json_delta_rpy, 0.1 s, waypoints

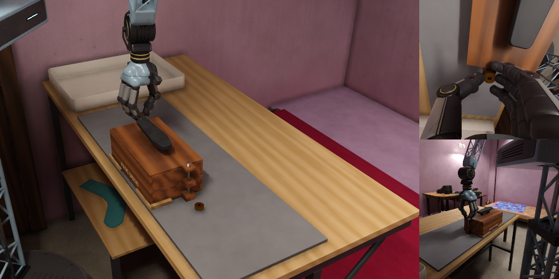R 393 339 151, -4 -4 -100, -62 -78 5, 21, tips 0 -22 176, 30 12 177, 0 22 178, -30 13 176. Camera 889 -1025 891, -16 85 -51, 98 20 2

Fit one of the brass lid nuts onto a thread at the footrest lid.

{"arm": {"position": {"x": -0.9, "y": 1.0, "z": -0.2}, "rotation": {"roll": 0.1, "pitch": 0.0, "yaw": -1.3}, "grip": 0.04, "thumb": {"thumb_x": 0.0, "thumb_y": 0.9, "thumb_z": -0.8}, "index": {"index_x": 0.0, "index_y": 0.4, "index_z": 0.1}, "middle": {"middle_x": 0.0, "middle_y": -2.0, "middle_z": -0.8}, "ring": {"ring_x": 0.0, "ring_y": 0.6, "ring_z": 0.4}}}
